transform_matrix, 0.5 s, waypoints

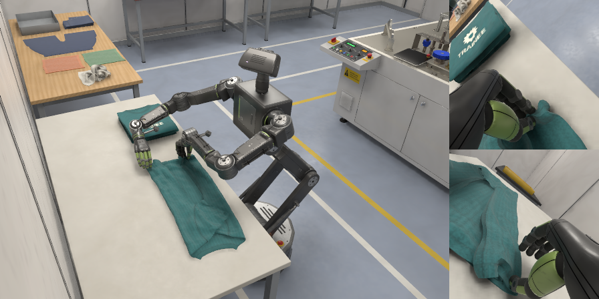R 574 -162 29, 6 47 -88, 9 88 47, 41, tips 15 18 124, 21 74 126, 4 74 125, -13 75 122, -28 77 109. L 363 -147 31, 0 0 -100, 7 100 0, 1, tips 15 -33 125, 22 -48 125, 3 -49 125, -13 -47 121, -28 -49 110. Base. Camera 988 1420 1274, -39 -72 -58, -89 46 2
right matrix: -0.995 0.087 0.055 0.574 0.103 0.876 0.470 -0.162 -0.007 0.474 -0.881 0.029; gripper: 0.041; thumb: 0.015 0.018 0.124; index: 0.021 0.074 0.126; middle: 0.004 0.074 0.125; ring: -0.013 0.075 0.122; little: -0.028 0.077 0.109
left matrix: -0.998 0.067 0.001 0.363 0.067 0.998 0.004 -0.147 -0.001 0.004 -1.000 0.031; gripper: 0.001; thumb: 0.015 -0.033 0.125; index: 0.022 -0.048 0.125; middle: 0.003 -0.049 0.125; ring: -0.013 -0.047 0.121; little: -0.028 -0.049 0.110
base: 0.000 0.000 0.000

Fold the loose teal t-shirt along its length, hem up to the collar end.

right matrix: -0.995 0.087 0.055 0.566 0.102 0.897 0.430 -0.158 -0.011 0.434 -0.901 0.038; gripper: 0.048; thumb: 0.014 0.015 0.125; index: 0.021 0.076 0.126; middle: 0.004 0.076 0.125; ring: -0.013 0.077 0.122; little: -0.028 0.079 0.109
left gripper: 0.000; thumb: 0.017 -0.053 0.118; index: 0.020 -0.038 0.121; middle: 0.004 -0.044 0.123
